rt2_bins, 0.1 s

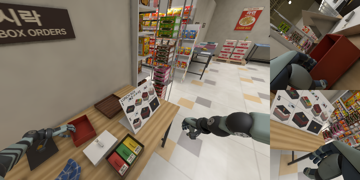R 471 -249 222, 0 0 -100, 98 18 0, 21, tips 13 23 104, 18 56 106, 3 56 105, -10 57 102. L 515 488 51, 29 -30 -91, -64 65 -42, 31, tips 13 -17 105, 18 -62 105, 3 -61 106, -10 -62 102. Base. Camera 143 7 696, 83 5 -56, 7 -100 0

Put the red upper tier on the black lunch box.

0 128 128 128 128 128 128 188 128 128 128 128 128 128 128 128 128 128 128 128 128 128 128 128 128 128 166 128 125 128 128 129 128 128 130 128 128 130 128 128 128 128
